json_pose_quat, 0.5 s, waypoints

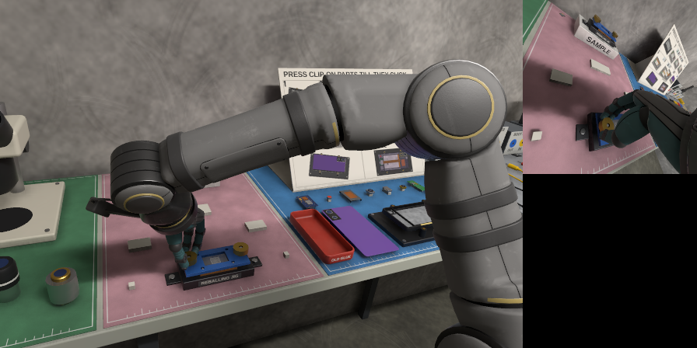R 470 76 40, 0 0 -100, 35 -94 0, 15, tips 7 26 104, 21 50 104, 8 56 105. Base. Camera 107 358 407, 57 -70 -43, -75 -65 7
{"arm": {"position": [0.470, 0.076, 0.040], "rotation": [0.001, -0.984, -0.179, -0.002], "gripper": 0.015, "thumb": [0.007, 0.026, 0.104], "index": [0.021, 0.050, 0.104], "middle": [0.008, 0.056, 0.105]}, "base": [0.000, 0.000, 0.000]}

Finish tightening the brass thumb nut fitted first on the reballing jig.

{"arm": {"position": [0.468, 0.075, 0.040], "rotation": [0.000, -0.998, -0.066, 0.001], "gripper": 0.000, "thumb": [0.019, 0.056, 0.089], "index": [0.018, 0.038, 0.100], "middle": [0.005, 0.038, 0.097]}}
